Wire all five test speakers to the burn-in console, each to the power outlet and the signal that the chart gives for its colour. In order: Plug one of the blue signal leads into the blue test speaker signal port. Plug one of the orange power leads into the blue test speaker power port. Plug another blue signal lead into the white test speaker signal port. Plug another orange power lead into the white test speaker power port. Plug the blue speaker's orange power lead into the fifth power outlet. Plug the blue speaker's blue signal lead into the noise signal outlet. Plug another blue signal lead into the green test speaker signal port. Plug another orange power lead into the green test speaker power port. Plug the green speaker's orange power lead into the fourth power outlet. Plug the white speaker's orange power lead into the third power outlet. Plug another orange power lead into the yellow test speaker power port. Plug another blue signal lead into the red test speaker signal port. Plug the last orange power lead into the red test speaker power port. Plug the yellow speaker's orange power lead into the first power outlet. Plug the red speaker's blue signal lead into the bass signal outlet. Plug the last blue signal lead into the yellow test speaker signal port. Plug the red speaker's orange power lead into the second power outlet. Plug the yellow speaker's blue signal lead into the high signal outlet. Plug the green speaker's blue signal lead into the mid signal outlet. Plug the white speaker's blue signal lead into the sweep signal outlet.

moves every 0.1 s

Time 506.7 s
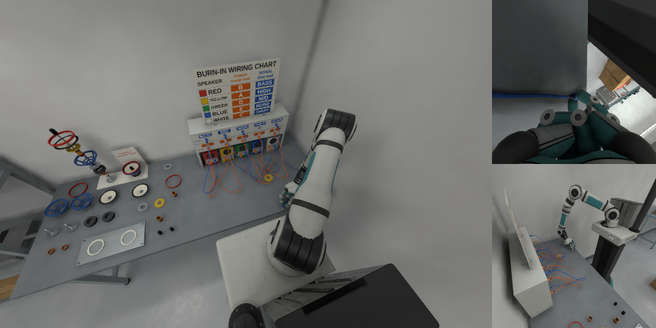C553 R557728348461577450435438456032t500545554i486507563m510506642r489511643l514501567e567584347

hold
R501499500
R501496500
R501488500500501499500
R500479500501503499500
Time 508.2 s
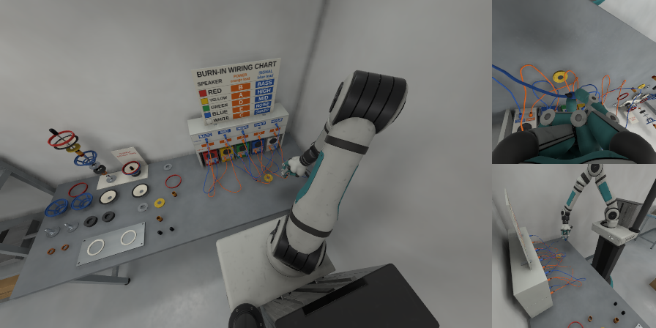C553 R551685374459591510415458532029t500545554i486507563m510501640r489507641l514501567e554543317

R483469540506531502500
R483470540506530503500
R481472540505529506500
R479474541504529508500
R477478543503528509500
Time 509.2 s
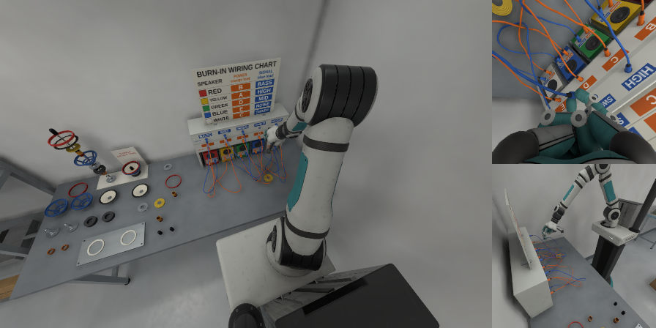C553 R529665420471579554495442582029t500545554i486507563m510501640r489507641l514501567e539541317

R485504531499511506500
R490503524500505503500
R494501516
R497500509
hold
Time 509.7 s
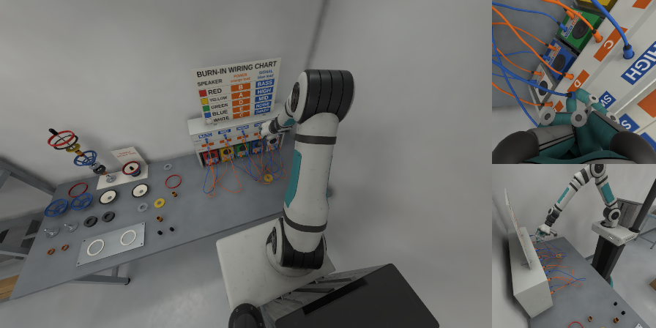C553 R524667431472578556507443582029t500545554i486507563m510501640r489507641l514501567e536546324

hold
hold
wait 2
R501499500
hold
R501499499
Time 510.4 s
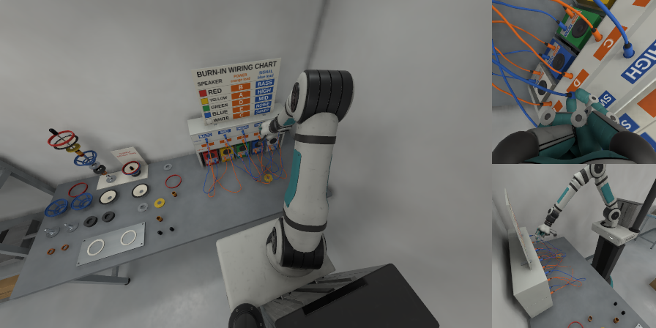C553 R524667432472578556506443582029t500545554i486507564m510501640r489507641l515501566e536546325

hold
hold
R500498502497504503500
R499497506495507505500
R498497509494507505500
R497497510494507504500
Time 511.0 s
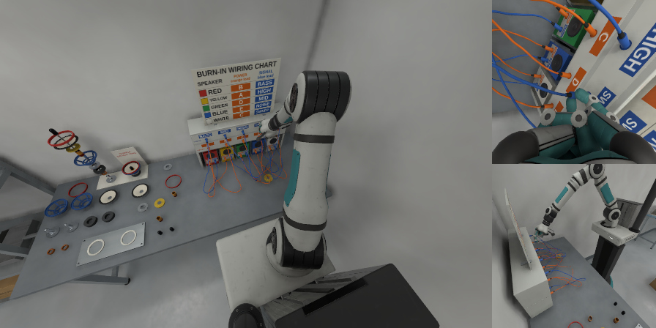C553 R523666435472580553517450585029t500545554i486507564m510501640r489507641l515501566e536547326

R498498508
R498499505
R498498504
R499497505
R499497505
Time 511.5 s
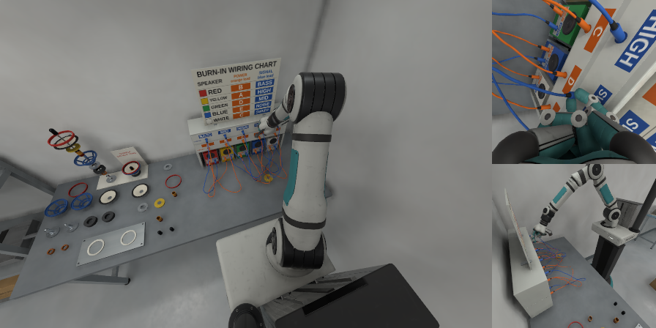C553 R522666438473581552520452585028t500545554i486507563m510500639r489506641l515501566e536548328

R499497505
R499497504
hold
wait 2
R499499502
R498499503
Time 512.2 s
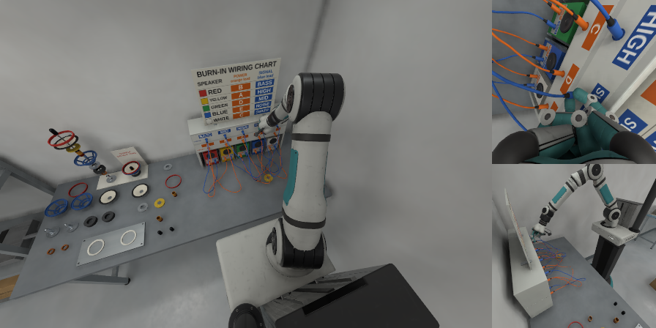C553 R522665440473581552520452585028t500545554i486507563m509497637r488503639l515501566e535549329

R498498503
R499498503
R499498502
hold
R500499499
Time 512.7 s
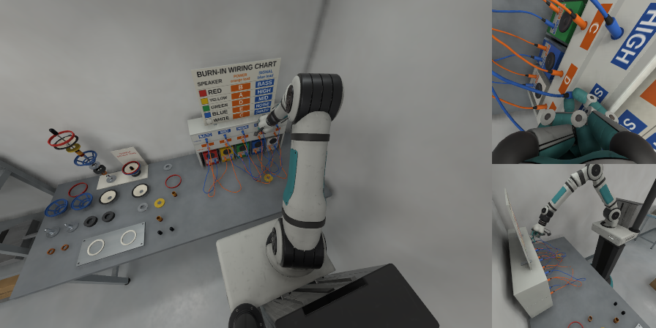C553 R521665441473581552520452585028t500545554i486507563m508496637r488502639l515501566e535549329

R501499497
R501499497
hold
R500499498
hold
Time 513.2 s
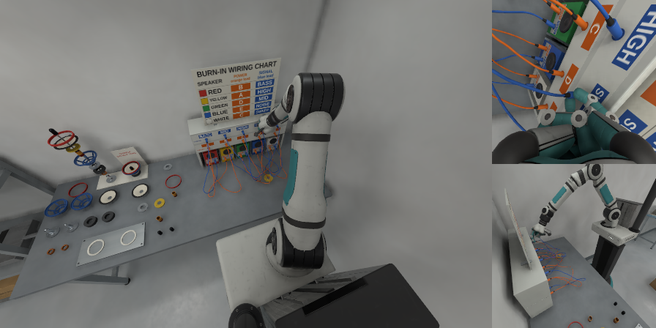C553 R521665439473581552520452585028t500545554i486507563m509498638r489504640l515501566e535549329

Rt500495515m506508505r497505500
Rm504510503r497508500
Rt500496515m502510502r498508500
Rm503512503r496511503
Rm504515506r497505503
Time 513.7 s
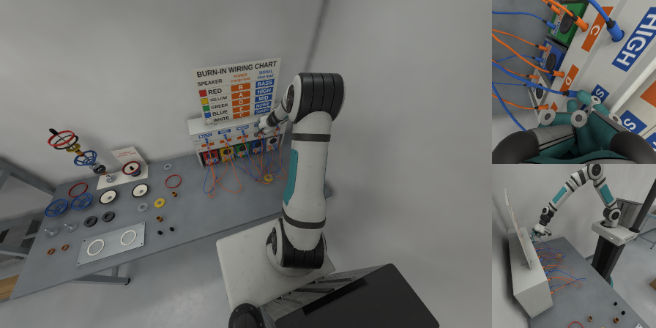C553 R521665439473581552519452585036t500545554i486507563m511506640r486514641l515501566e535549329

Rm506518508r498502503
Rm506518508
Rm507518508
hold
Rm508517507
Rm509517507
Rm510516507
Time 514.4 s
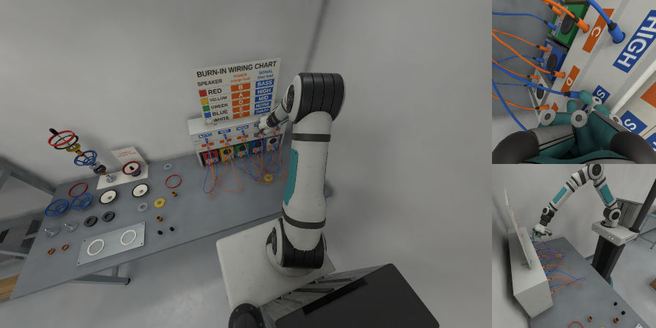C553 R521666439473581552519451585039t500545554i486507563m513510643r485514643l515501566e535549329

hold
Rm510515506
R500498503501498498500
R500497503502495495500m509514505
R500497502502493492500
R500498501502492491500m509513504
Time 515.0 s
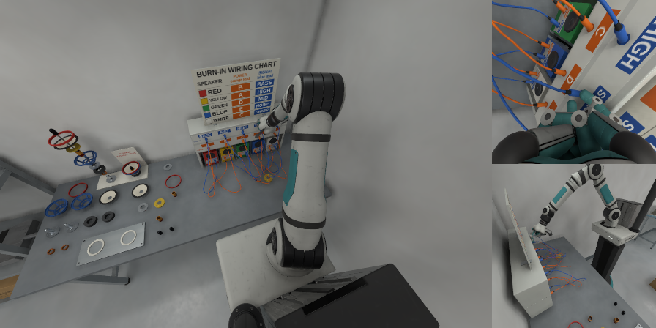C553 R522665439474581552511449585040t500545554i486507563m513510644r485514643l515501566e535549329

R499498500503491491500t500495516m509512504
R499498500503491491500m510511504
R499498500503491491500t500495515m510511504
R500499500503491491500m510511504
R501499499503491491500m508510503
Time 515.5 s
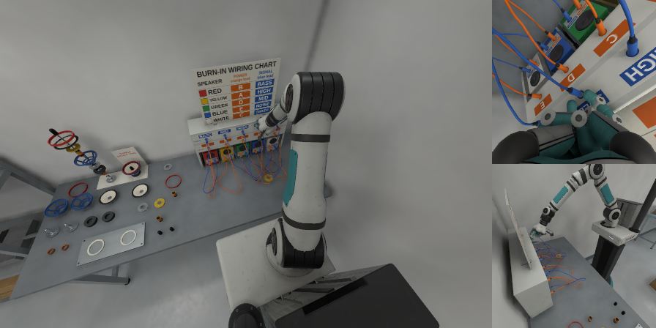C553 R522665439478582553488444582044t500545554i486507563m519514645r485514643l515501566e534548328

R501499498503492491500t500495516m504508503
R502500493502495494500m498504502
R503501488501498497500m492498500
R505502485r501500501
R505503487r503500502
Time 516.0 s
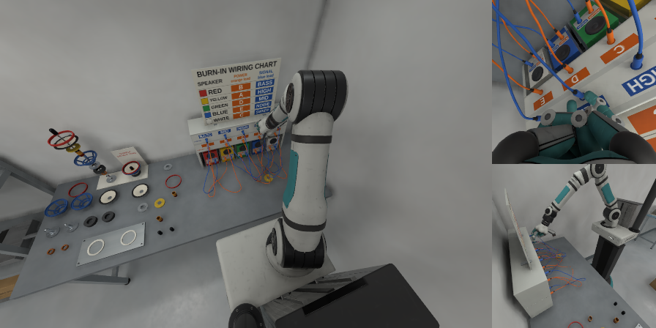C553 R524665435482582554477443579044t500545554i486507563m516518647r485515643l515501566e534546325

R503504491m498498499r504500502
R502504494r503500502
Rr502500501
hold
Rr501500501
hold
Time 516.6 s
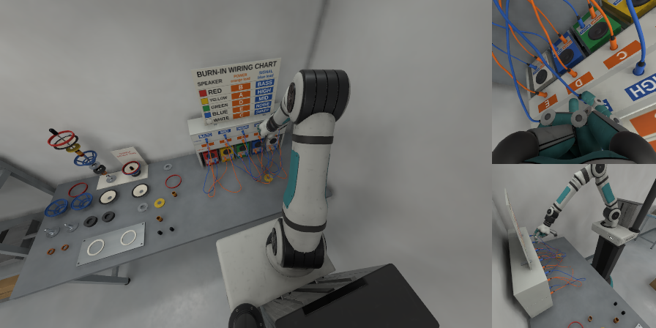C553 R524667432482582554477443579041t500545554i486507563m514516646r488515646l515501566e534545324

Rm496501501
Rm496500501
Rm497499501
Rm499498500
Rm499497499
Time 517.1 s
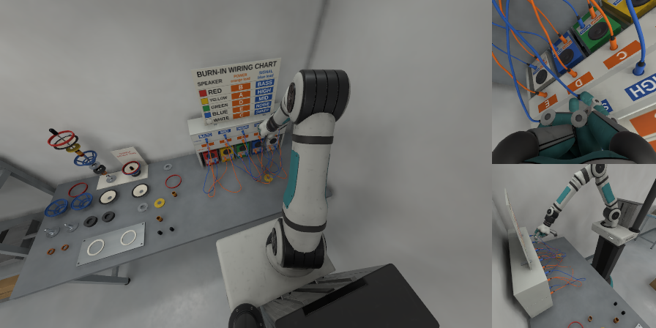C553 R524667432482582554477443579039t500545554i487507563m511515647r489515647l515501566e534545324

hold
Rm499499499
hold
Rm500501500
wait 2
R499500501500499500500
R498500503500498500500
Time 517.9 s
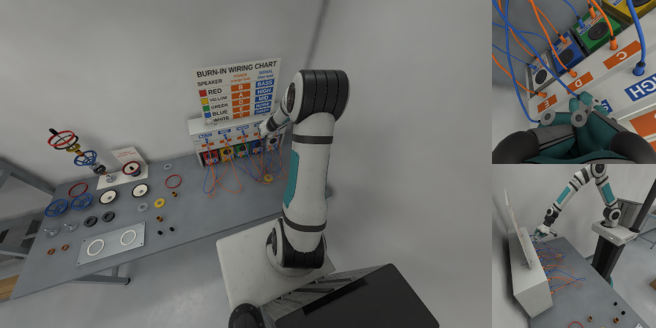C553 R524667433481582554476443579038t500545554i486507563m511514646r489515647l515501566e534546324

R499500503
Rr501500500
Rm500502501r502501500
Rm499503501
Rm493494499r507495499
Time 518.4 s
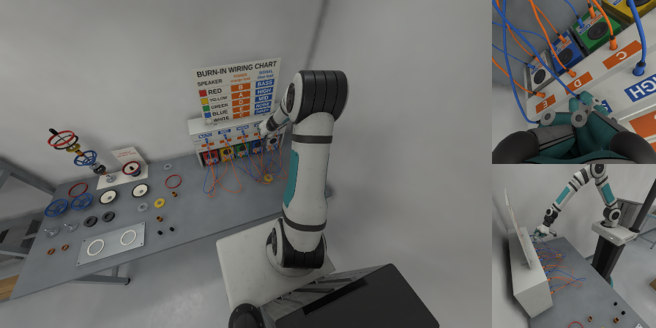C553 R524667433481582554476443578038t500545554i486507563m511514647r489514647l515501566e534546325

Rm491491496r509491495
Rm492492496
Rm494497497r506495497
Rm496501499r503501500
Rr503502500
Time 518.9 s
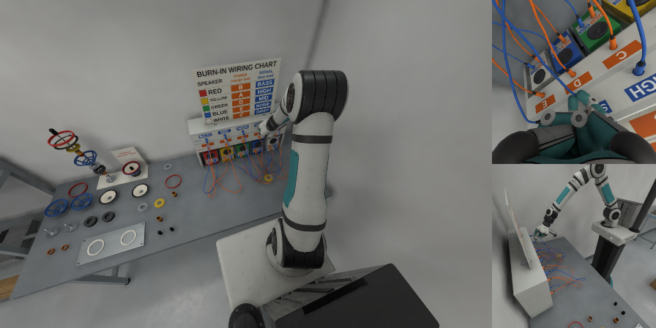C553 R524667433481582554476443578030t500545554i486507563m509509646r492508646l515501566e534546325

hold
hold
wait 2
R500499502
R499497505
R498496507
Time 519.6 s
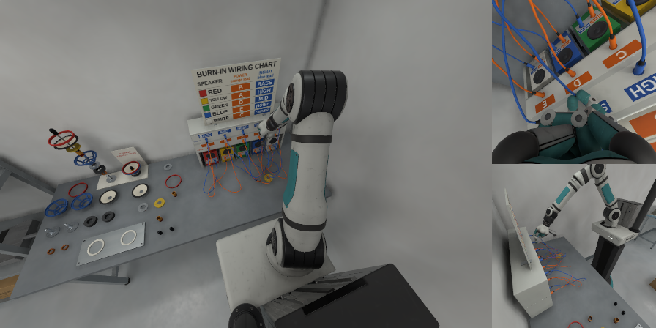C553 R524667434481582554476443578029t500545554i486507563m509507645r491507645l515501566e534546326

R497496509
R497497510m496505501r503505502
R497497511m497508503r503508503
R497497511m498510504r502511504
R497497511t500496515m499512505r501513505
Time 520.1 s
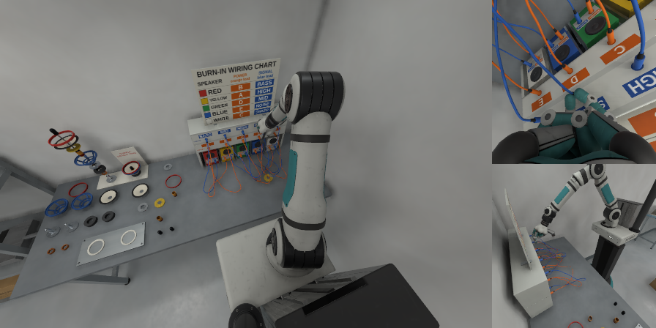C553 R522666438481582553476443579026t500545554i487507563m509501642r491501642l515501566e534547328

R497498509
Rm500513506r500514506
R498499507
R498500507
hold
hold
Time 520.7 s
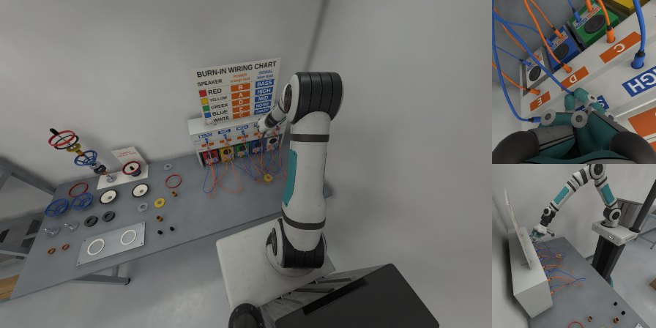C553 R522666439481582553476443579026t500545554i486507563m509500642r491500641l515501566e533548329

R498500505
R499501502
R501501498
R502502495
R502502495t500496514
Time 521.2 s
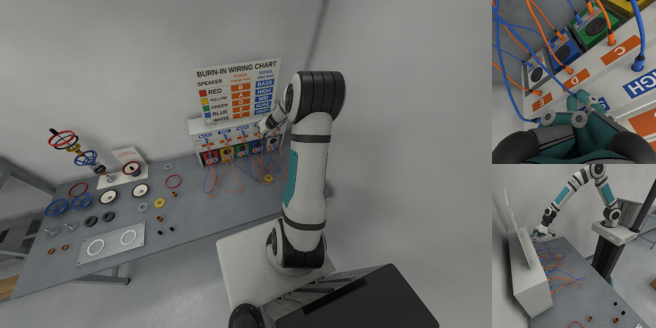C553 R523666436481582554476443578031t500546554i486507563m509508646r490508645l515501566e534547327

R501501496m499506502r502507502
R501500497m498503501r503503501
Rt500495515m497500499r504501499
Rm497498499r504499499
hold
Rm505507500r495507500
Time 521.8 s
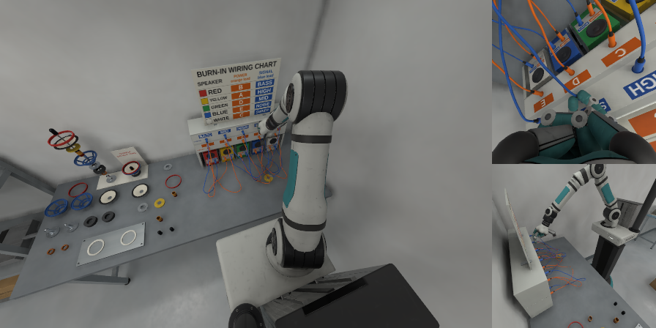C553 R523667435481582554476443578033t500546554i486507563m509510647r490510646l515501566e534546326

hold
hold
Rm504507499r495507499
Rm505508500r495508500
Rm503506500r497506501
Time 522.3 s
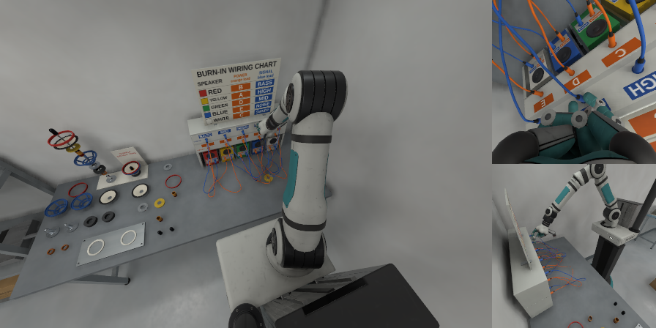C553 R523667435481582554476443578049t500545554i486507563m516521646r483521645l515501566e534546326

Rm502504501
Rr500501501
Rr501500500
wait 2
R501498498
R501497496
R503492491
